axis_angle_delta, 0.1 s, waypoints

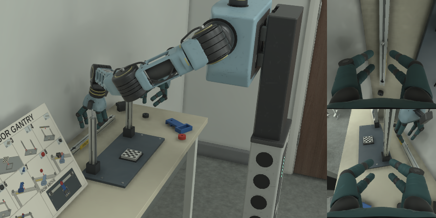R 393 -120 128, 14 81 -57, 98 -18 0, 32, tips 19 -24 131, 19 24 131, -19 24 131, -19 -24 131. L 555 66 61, 20 0 -98, -98 1 -20, 32, tips 19 24 131, 19 -24 131, -19 -24 131, -19 24 131. Base. Camera -283 1666 924, 30 -87 -40, -94 -34 4

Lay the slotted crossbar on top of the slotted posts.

right position: 0.0 0.0 0.0; gripper: 3.2; thumb: 0.0 0.1 0.0; index: 0.0 0.0 0.0; middle: 0.0 0.0 0.0; ring: 0.0 0.1 0.0
left position: 0.0 0.0 0.0; gripper: 3.2; thumb: 0.0 -0.1 -0.1; index: 0.0 0.0 0.0; middle: 0.0 0.0 0.0; ring: 0.0 0.0 0.0
base: 0.0 0.0 0.0
